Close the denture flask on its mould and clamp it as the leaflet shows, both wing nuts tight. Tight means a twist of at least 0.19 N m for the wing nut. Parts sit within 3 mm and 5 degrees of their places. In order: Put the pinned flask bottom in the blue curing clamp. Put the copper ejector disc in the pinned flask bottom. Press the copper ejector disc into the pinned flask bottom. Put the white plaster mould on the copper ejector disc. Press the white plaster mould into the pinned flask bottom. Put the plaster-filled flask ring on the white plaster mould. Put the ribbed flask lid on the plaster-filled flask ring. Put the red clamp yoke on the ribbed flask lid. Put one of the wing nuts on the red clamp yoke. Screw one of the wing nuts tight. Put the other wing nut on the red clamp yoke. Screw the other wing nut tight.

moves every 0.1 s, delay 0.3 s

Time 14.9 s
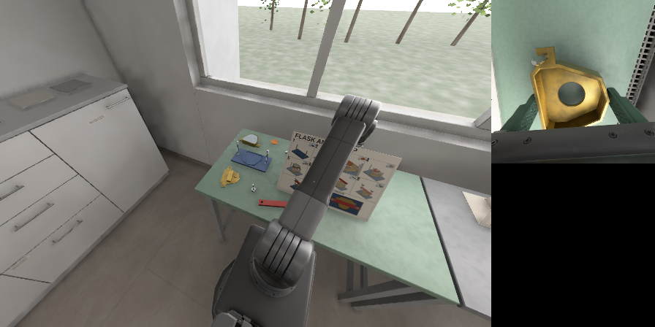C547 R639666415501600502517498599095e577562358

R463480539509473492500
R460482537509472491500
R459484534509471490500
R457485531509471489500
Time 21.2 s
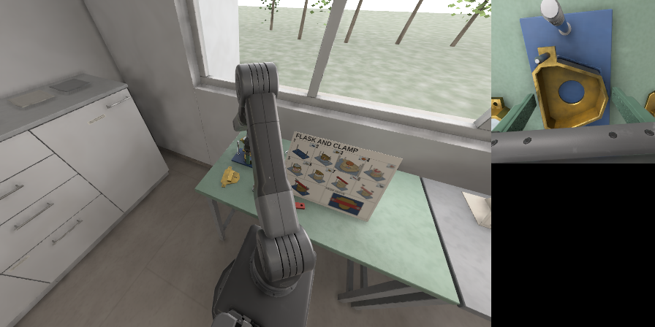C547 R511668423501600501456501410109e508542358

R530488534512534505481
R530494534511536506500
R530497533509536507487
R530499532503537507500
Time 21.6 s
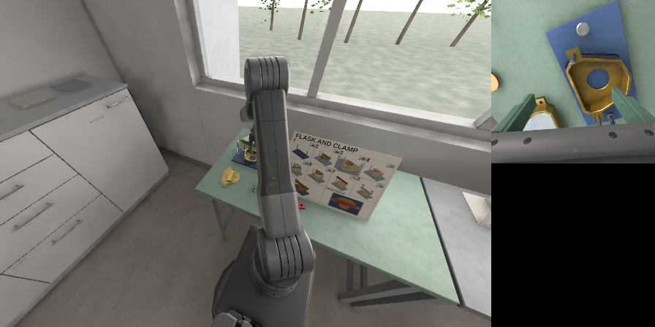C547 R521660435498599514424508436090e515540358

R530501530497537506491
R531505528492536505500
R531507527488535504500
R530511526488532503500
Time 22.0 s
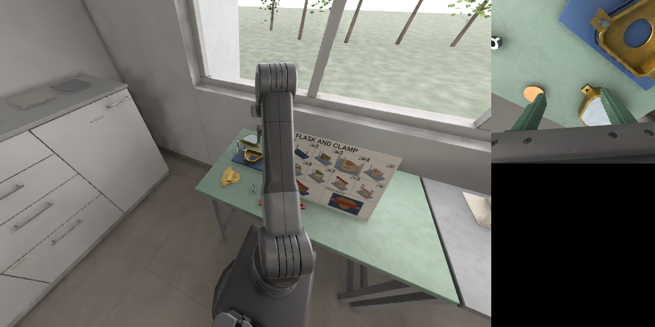C547 R534659449499598520401502486068e521547364

R527515525490528502500
R520517518494520501500
R511516510497511500500
R505509503
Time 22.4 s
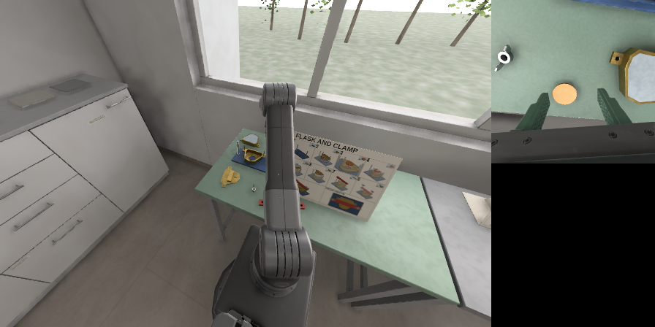C547 R547664461500600503406499533068e528566377

hold
R501499499501500500500
R500499499
R500500499
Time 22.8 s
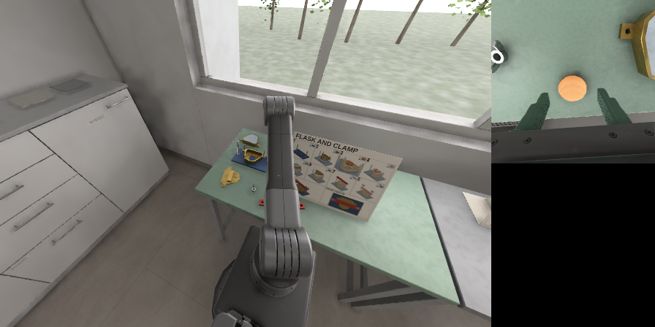C547 R550669464500600500409500542068e529574380

R500507499
R501515498
R501518498
R500515499
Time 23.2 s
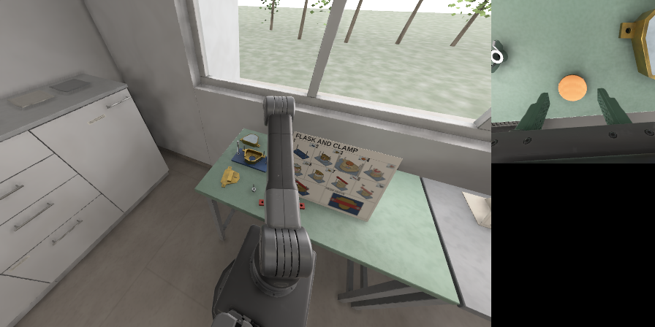C547 R550670464500600501409500542068e529575381

R500508499
hold
hold
R501499499500500500460
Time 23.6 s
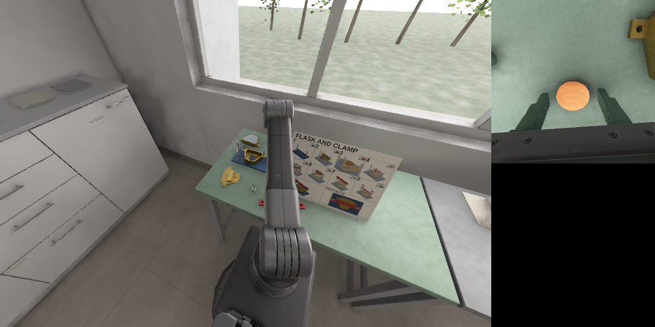C547 R550677464500600500409500542068e529578382

R500499499500500500460
R500499499500500500460
hold
R501499499500500500460
R501499499500500500490
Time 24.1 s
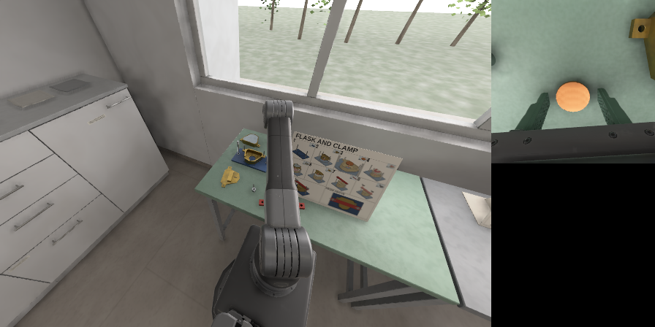C547 R550677464500600500409500542060e529578382

R501499498500500500490
R500499498500500500490
hold
R500499499
hold
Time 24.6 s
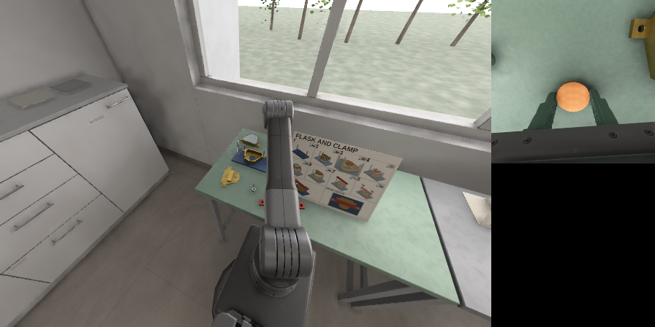C547 R550677464500600500409500542047e529578382

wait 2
R500489497501500500500
R498477495502500500500
R491467485505501500500
R483465474508501500500
R473468467511500500500
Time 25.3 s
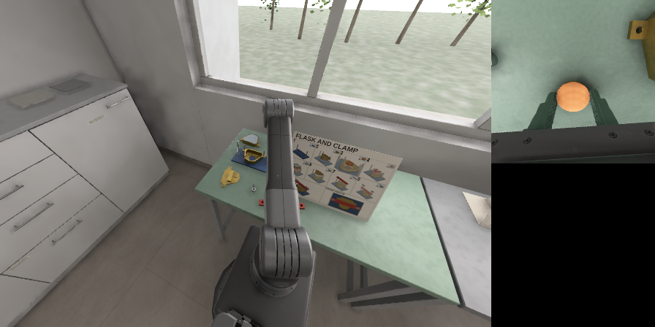C547 R549673463500600501409499542047e529574380

R464475465511500501500
R458483464
R455489463499500501500
R455494461492500501500
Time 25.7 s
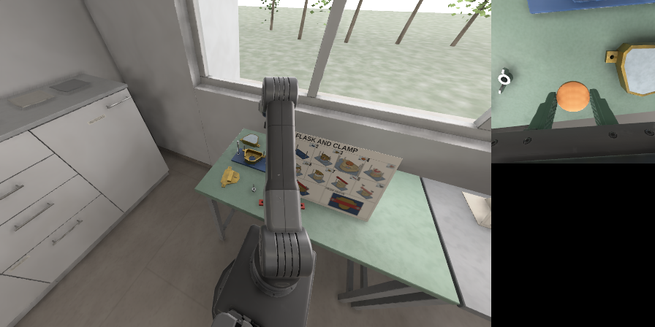C547 R538660451500599516410493543047e523550367

R457499459488500501500
R463505459489500500500
R471511461492500499500
R483515472495500499500
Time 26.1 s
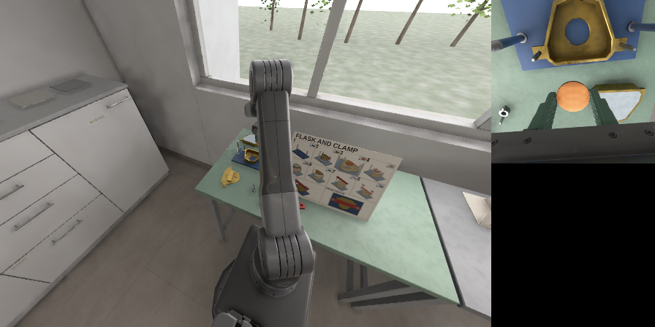C547 R519658435499600508410495543047e514541358

R493516486
R499510495
R500503498
hold
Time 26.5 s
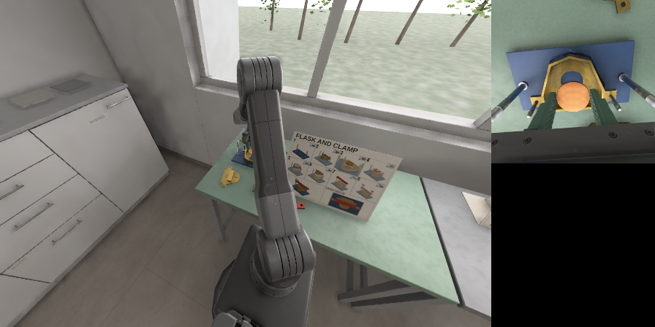C547 R511664424500600500410500543047e508540357

hold
hold
R500501499
R501503499
R501505499
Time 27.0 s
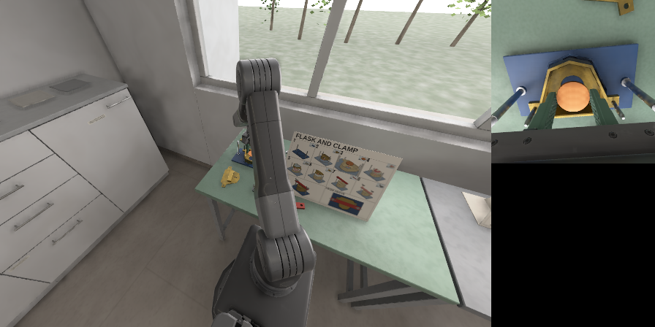C547 R511665423500600500410500543047e508541357

R501505499
R500504499
R500504499
R501504498
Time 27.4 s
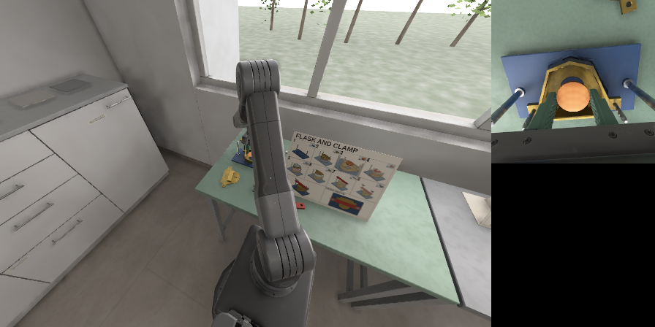C547 R511667423500600500410500543047e508542359

R501505498
R501505499499500501500
R500505499
R500504499
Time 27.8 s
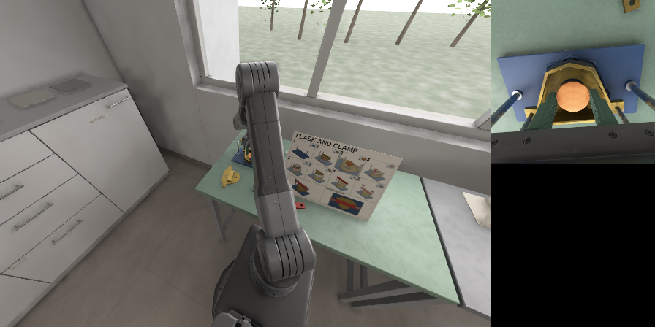C547 R511670423500600500410500543047e508543360

R500504498
R501504498
R501504499
R501504499
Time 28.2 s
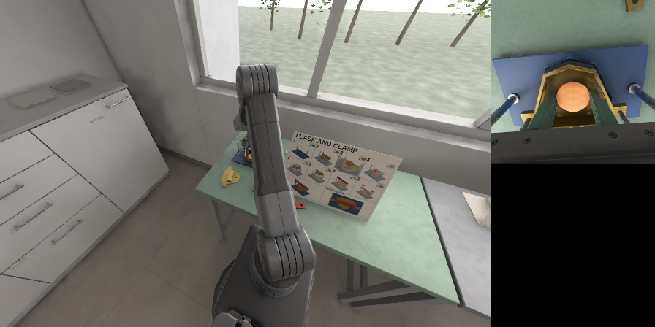C547 R511672423499600499410500543047e508545361

hold
hold
R500500499500500500510
R500500499500500500506
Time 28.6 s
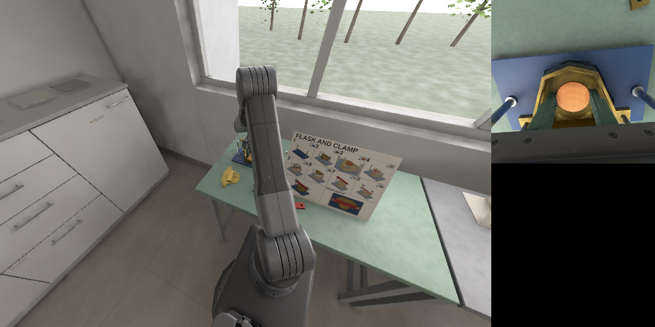C547 R511674423499600499410500543047e507546362

hold
hold
hold
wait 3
R501489499
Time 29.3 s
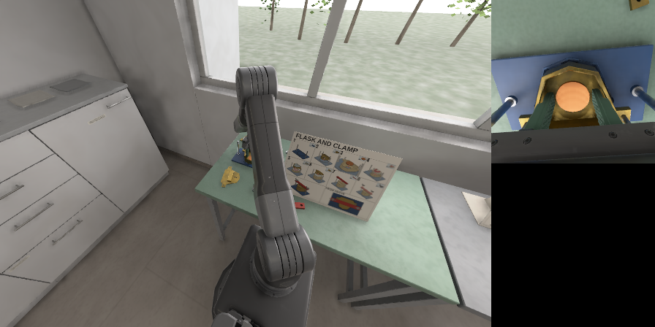C547 R511674423499600499410500543053e507546362

R501475499
R502460501502501500500
R506451504503502500500
R519455516509503501500
R533465529515503502505
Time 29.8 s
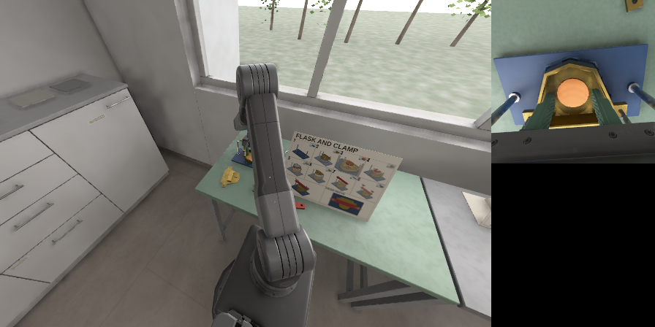C547 R511667423499600499410500544053e508541357

R543477534520504502500
R549485533523505501518
R553492528521506500500
R557496523516506499533
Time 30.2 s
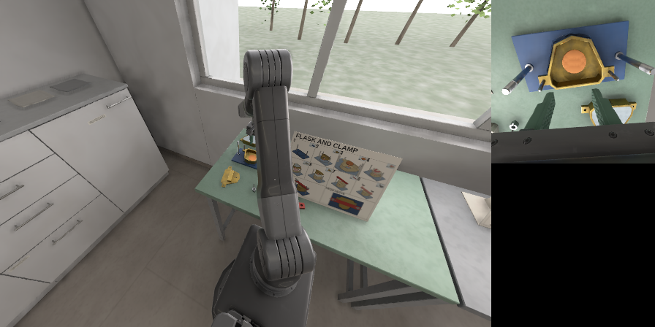C547 R521650433498599516412491547053e516533351

R560501515507506498500
R561506507497506498512
R560510499488506499500
R558512492482506501505
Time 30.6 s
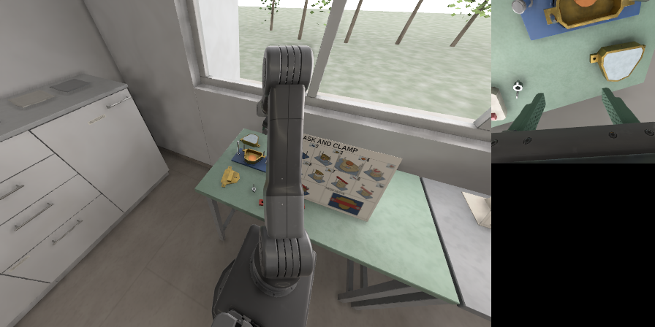C547 R544647444501591541416478550087e527534353

R556515486479505502500
R555517482480504502500
R550520479485504502500
R542521479490503502500
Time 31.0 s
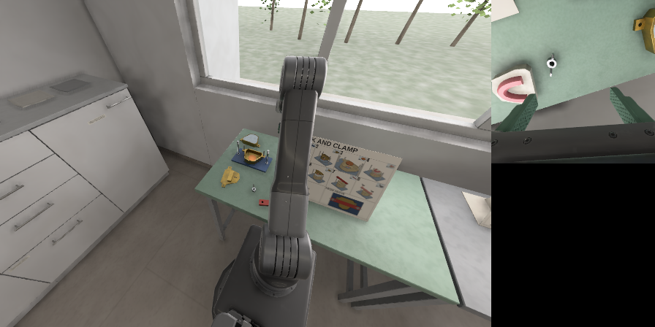C547 R569652443503598522421489560104e540544361

R529520484494502501500
R516517490
R506509495
hold
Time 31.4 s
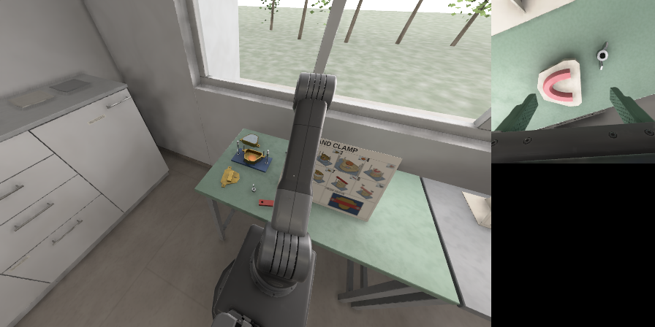C547 R589661435500600501424499565104e551554366

hold
hold
hold
R499500500
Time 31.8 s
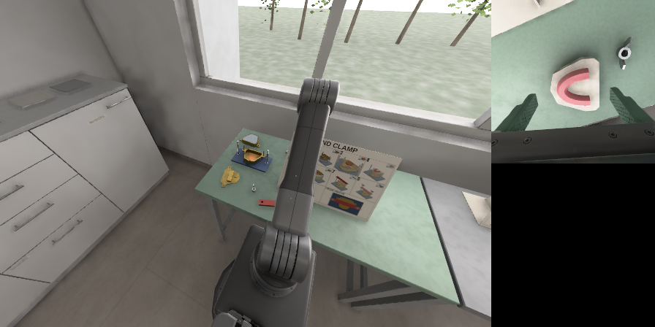C547 R592665433500600500424500565104e552555366

hold
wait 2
R499507499
R499515499500500501500
R499519499
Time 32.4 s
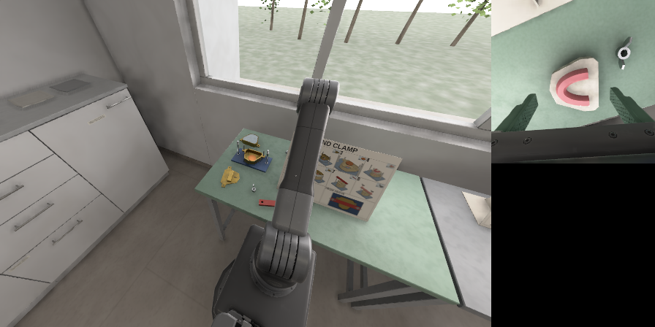C547 R591665434500600500424500565104e552555366

R500516499
R499509499
hold
hold
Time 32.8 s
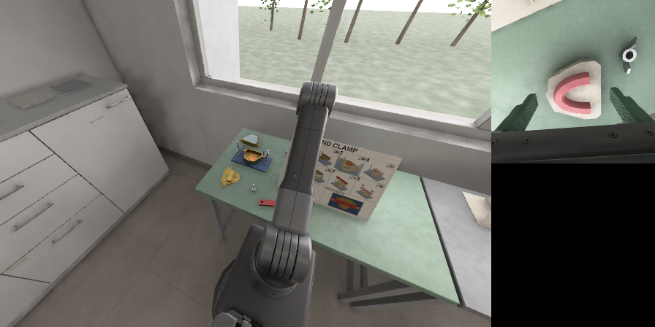C547 R591672434499600500424500565104e553559368

R500499499500500500460
R500500499500500500460
R500500499500500500460
R500499499500500500460
R500499499500500500490
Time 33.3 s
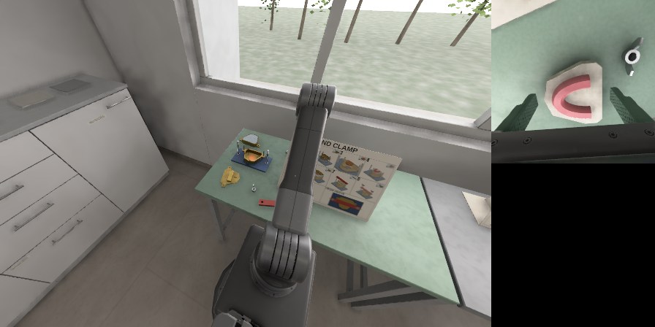C547 R591673434500600500424500565104e553559369

R500499499500500500490
R500499499500500500490
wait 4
R498487501500502500500
R494475503501505500500
R482467509504510499500
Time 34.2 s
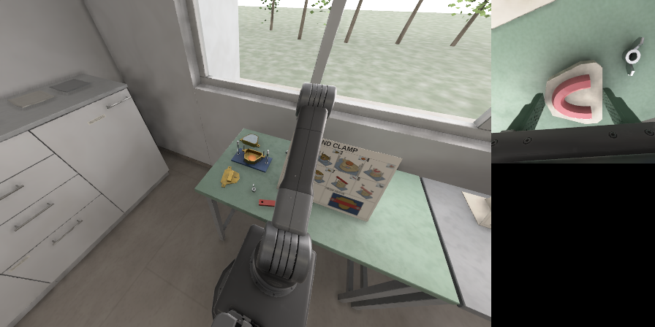C547 R591673434499600500424500565083e553560369

R470466513507515499500
R461468516510518499500
R457473514512520500500
R455479510512521502500
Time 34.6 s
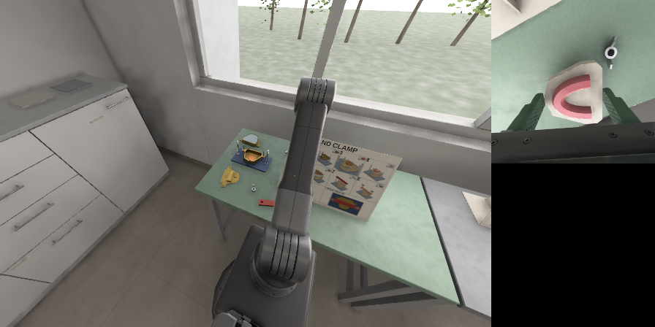C547 R586663436500600504432498573083e550555366

R454481507511521504500
R452484503509522506500
R451486498506523507500
R451488492501523508500
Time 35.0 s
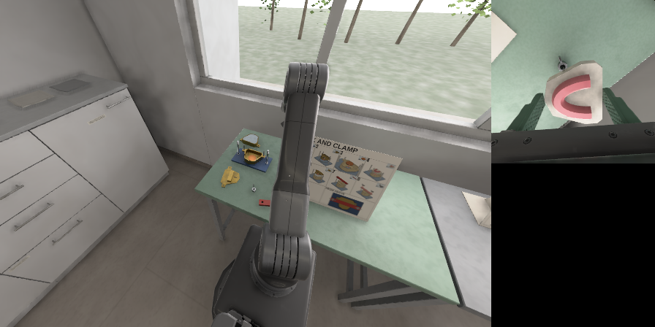C547 R565652443503598521460481590083e536541359

R451490488496523508500
R452493484492523507500
R453495481489522506500
R454496478488521504500
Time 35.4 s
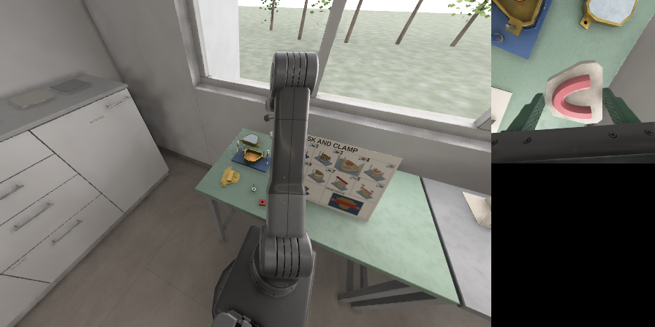C547 R544647441501597523495477597083e526536354

R454498475489520502500
R455503471491518501500
R459508471493516500500
R472518478496511500500
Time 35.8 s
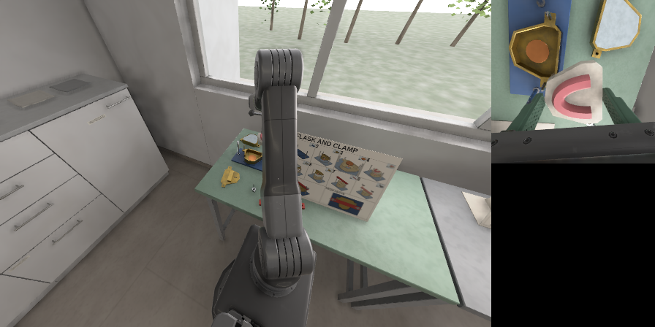C547 R524646432500600507528494596083e516534352

R484526487
R494526494500501501500
R499520497
R501510498500500500500
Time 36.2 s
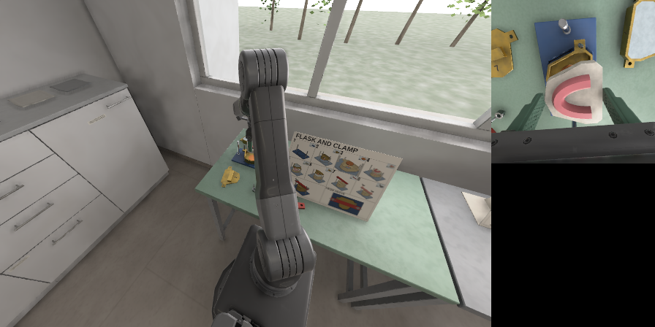C547 R511652424501600500543500590083e510534351

R501502499
hold
hold
hold
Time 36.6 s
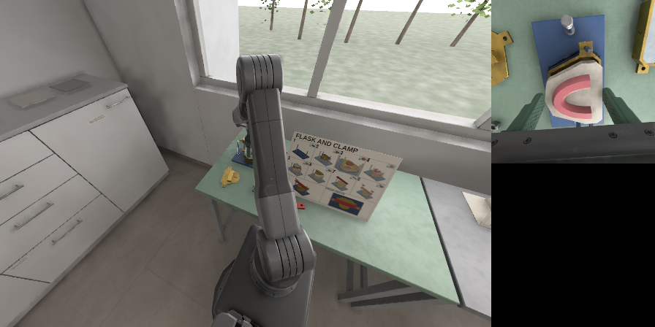C547 R510660423500600500543500590083e508538355

hold
R501498498
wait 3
R500500499500501500500
R500502499
R499503500
R500504500
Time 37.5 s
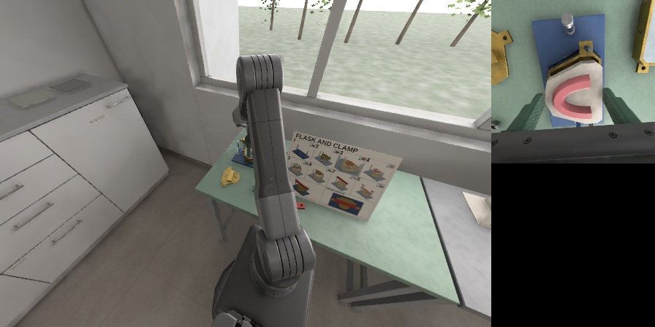C547 R510660423500600500543500590083e508538355

R500504499
R500504499
R500504499
R501504499
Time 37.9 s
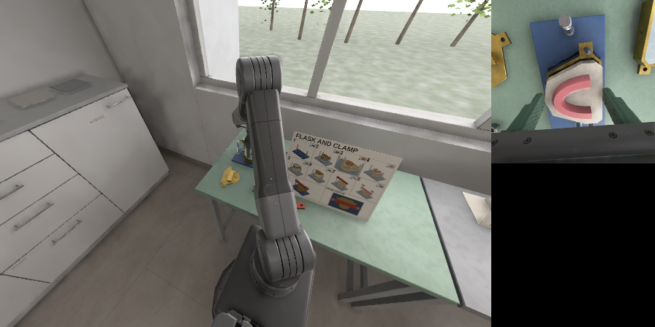C547 R510662423500600500544500590083e508539356

R501504498
R500504498
R500504499
R501504499
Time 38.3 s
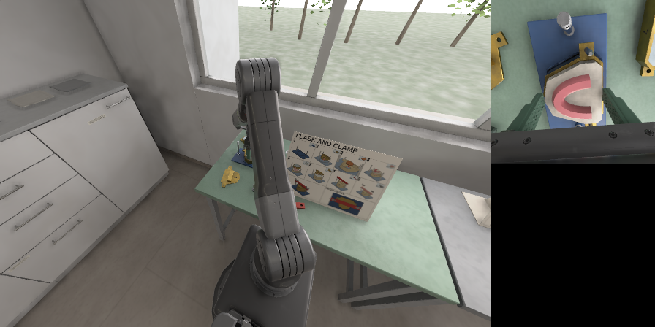C547 R510665423500600500544500590083e508541357

R501504499
R500504499
R500503499
hold
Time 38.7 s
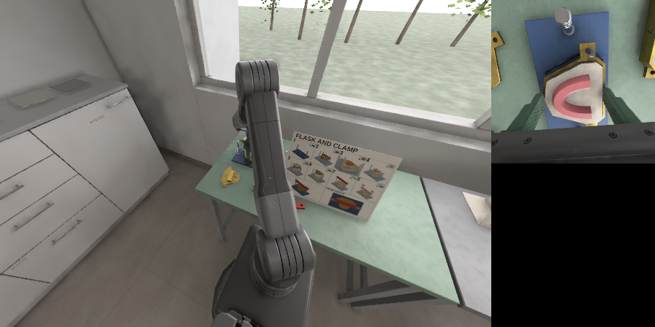C547 R510667423500600500544500590083e507542359

R500499499
hold
hold
hold
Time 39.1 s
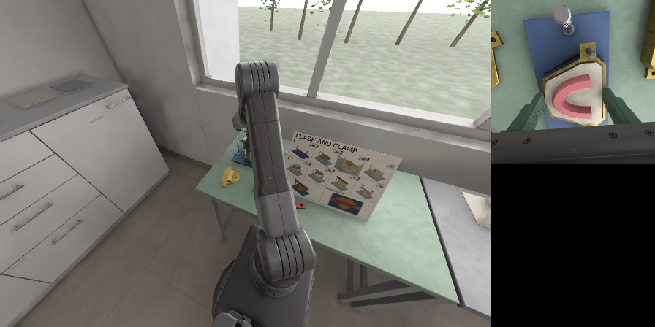C547 R510668423500600500544500590083e507542359

hold
R501499499
R501498499
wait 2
R500498498
R500499498500500500515
hold
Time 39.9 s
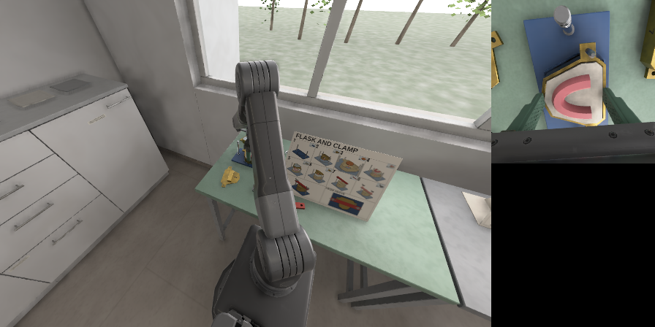C547 R510668423500600500544500590083e507542359

hold
hold
hold
hold
hold
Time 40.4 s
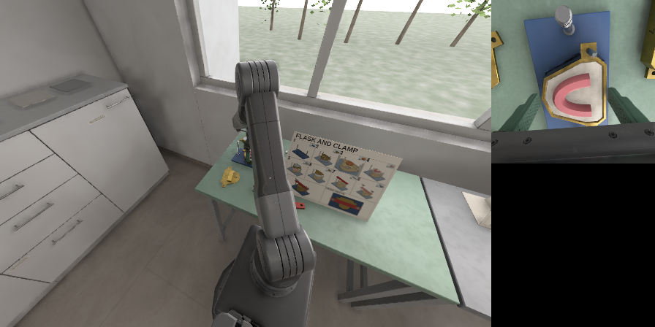C547 R510668423500600500544500590098e507542359

hold
R501489500501500501500
R502480504502501502500
R507476518506501504500
R512479534509502507505
R513484547512502510500
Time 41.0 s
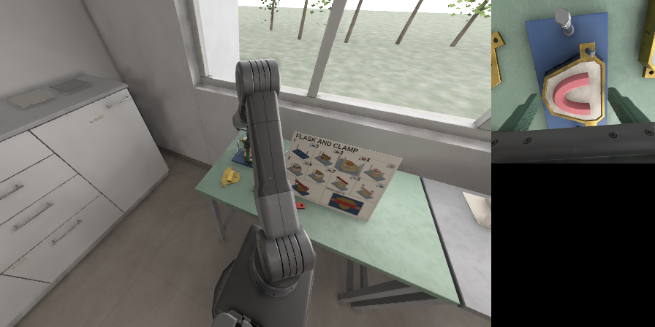C547 R510664424499600501544499590098e508540357

R509490553512503510511
R503495555508503511500
R498500554503502512500
R494506550501501513500
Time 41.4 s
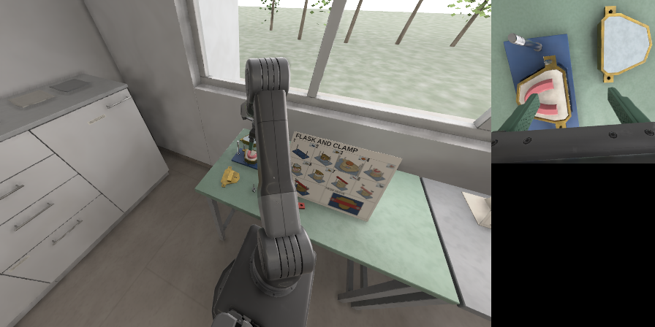C547 R514657440489598515547492588102e513540358

R491510542500500511500
R492512528500500508500
R494513515
R497508505501501502500
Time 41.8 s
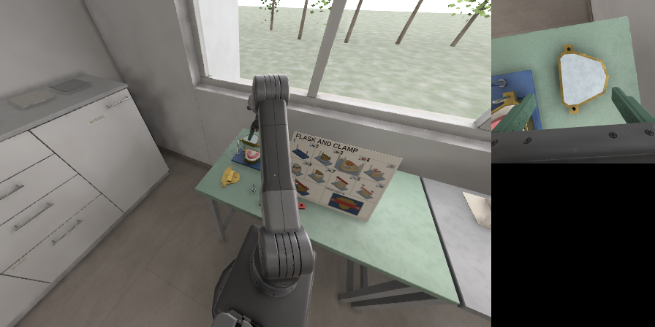C547 R513659464471594519550498586109e519558372

hold
hold
R501499498
hold
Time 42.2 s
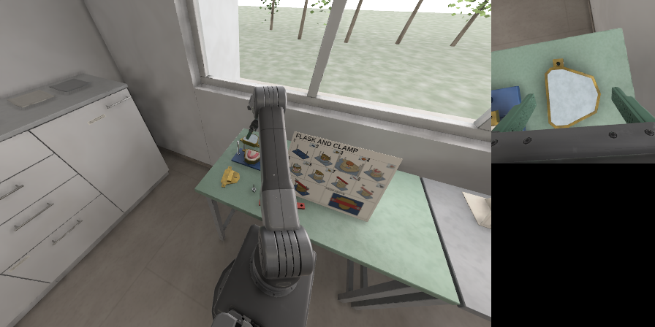C547 R511663468467593519551500586109e519564375

R500503499
R500510498500499500500
R500517498
R501520499
R500519499
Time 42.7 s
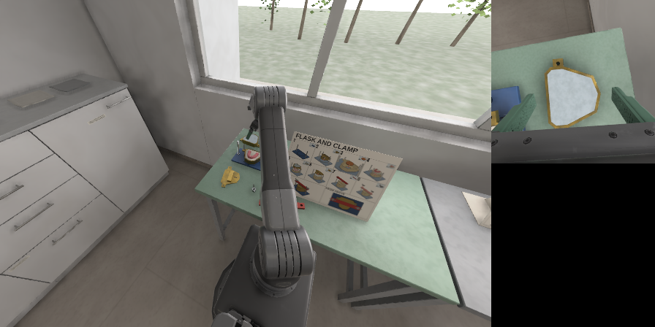C547 R511664468467592520551500586109e519564376

R500515498
R500509498
R501504499
hold
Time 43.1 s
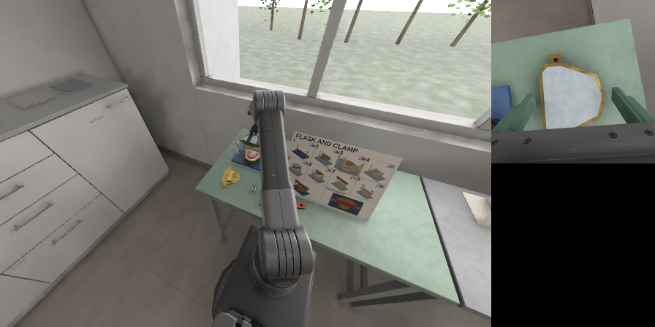C547 R511673468467593519550500586109e519569378

hold
R500498499500500500460
R500498499500500500460
R500499498500500500460
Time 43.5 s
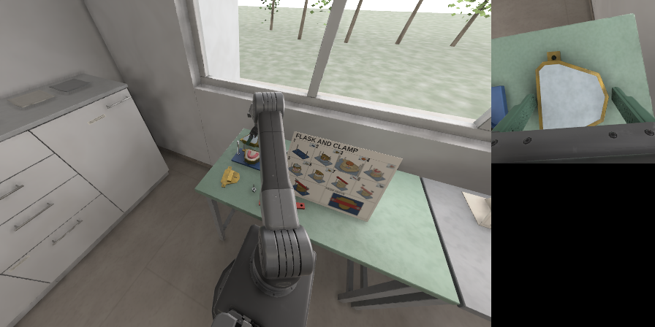C547 R511675468467593519550500586109e519570379

R501499498500500500460
R501499498500500500490
R501499499500500500490
R501499499500500500490
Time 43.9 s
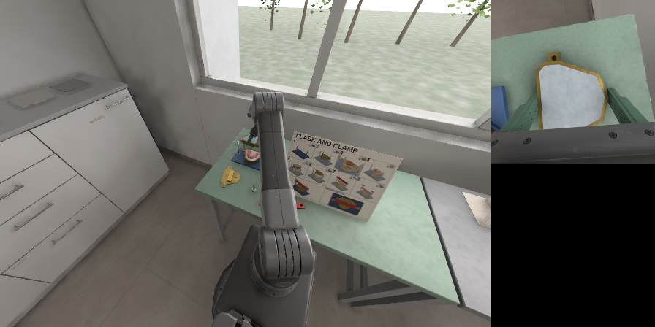C547 R511675468467593519550500586095e519570379

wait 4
R500490498500496500500
R500481497500490500500
R500470494500479500500
R502465490500470500500
R502466486500465500500
